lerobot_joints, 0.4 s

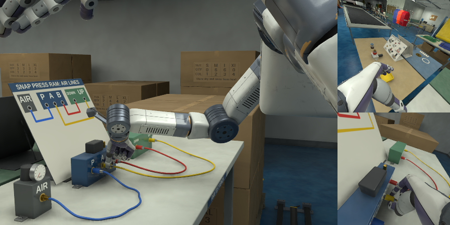R joints 36 7 -40 73 -16 -101 125, 635 -176 49, 38 1 -93, 1 -100 0, 5, tips 15 29 124, 18 54 125, 6 44 67, -10 40 59, -21 39 54. L joints -37 55 91 141 71 -99 97, 320 491 445, 69 -26 -68, -27 -96 9, 96, tips 15 12 123, 21 -106 124, 4 -106 125, -13 -107 122, -28 -104 102. Torso joints 814. Base. Camera 59 804 387, 35 -93 -14, -94 -35 0
{"right_j1.pos": 35.9, "right_j2.pos": 6.7, "right_j3.pos": -40.0, "right_j4.pos": 72.9, "right_j5.pos": -15.7, "right_j6.pos": -101.1, "right_j7.pos": 125.0, "right_grip.pos": 5, "right_thumb_x.pos": 14.8, "right_thumb_y.pos": 29.2, "right_thumb_z.pos": 123.9, "right_index_x.pos": 17.8, "right_index_y.pos": 54.5, "right_index_z.pos": 125.4, "right_middle_x.pos": 6.3, "right_middle_y.pos": 43.7, "right_middle_z.pos": 66.8, "right_ring_x.pos": -9.8, "right_ring_y.pos": 39.9, "right_ring_z.pos": 59.4, "right_little_x.pos": -21.1, "right_little_y.pos": 39.4, "right_little_z.pos": 53.6, "left_j1.pos": -36.8, "left_j2.pos": 55.3, "left_j3.pos": 91.1, "left_j4.pos": 141.1, "left_j5.pos": 70.9, "left_j6.pos": -99.3, "left_j7.pos": 96.6, "left_grip.pos": 100, "left_thumb_x.pos": 15.0, "left_thumb_y.pos": 12.0, "left_thumb_z.pos": 123.1, "left_index_x.pos": 21.1, "left_index_y.pos": -105.6, "left_index_z.pos": 124.2, "left_middle_x.pos": 4.0, "left_middle_y.pos": -106.2, "left_middle_z.pos": 125.3, "left_ring_x.pos": -12.6, "left_ring_y.pos": -106.9, "left_ring_z.pos": 121.5, "left_little_x.pos": -28.2, "left_little_y.pos": -104.4, "left_little_z.pos": 102.2, "t1.pos": 814.1, "forward.pos": 0.0, "left.pos": 0.0, "turn_left.pos": 0.0}

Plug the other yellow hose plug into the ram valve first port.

{"right_j1.pos": 38.2, "right_j2.pos": 4.0, "right_j3.pos": -39.0, "right_j4.pos": 68.0, "right_j5.pos": -15.8, "right_j6.pos": -102.5, "right_j7.pos": 126.2, "right_grip.pos": 0, "right_thumb_x.pos": 20.1, "right_thumb_y.pos": 67.9, "right_thumb_z.pos": 105.8, "right_index_x.pos": 24.8, "right_index_y.pos": 17.2, "right_index_z.pos": 101.8, "right_middle_x.pos": 6.3, "right_middle_y.pos": 44.8, "right_middle_z.pos": 63.2, "right_ring_x.pos": -9.9, "right_ring_y.pos": 40.8, "right_ring_z.pos": 57.4, "right_little_x.pos": -21.0, "right_little_y.pos": 40.3, "right_little_z.pos": 52.3, "left_j1.pos": -36.9, "left_j2.pos": 55.3, "left_j3.pos": 90.8, "left_j4.pos": 141.0, "left_j5.pos": 70.7, "left_j6.pos": -99.2, "left_j7.pos": 96.5, "left_grip.pos": 100, "left_thumb_x.pos": 15.0, "left_thumb_y.pos": 12.0, "left_thumb_z.pos": 123.1, "left_index_x.pos": 21.1, "left_index_y.pos": -105.6, "left_index_z.pos": 124.2, "left_middle_x.pos": 4.0, "left_middle_y.pos": -106.2, "left_middle_z.pos": 125.3, "left_ring_x.pos": -12.6, "left_ring_y.pos": -106.9, "left_ring_z.pos": 121.5, "left_little_x.pos": -28.2, "left_little_y.pos": -104.4, "left_little_z.pos": 102.2, "t1.pos": 814.2, "forward.pos": 0.0, "left.pos": 0.0, "turn_left.pos": 0.0}
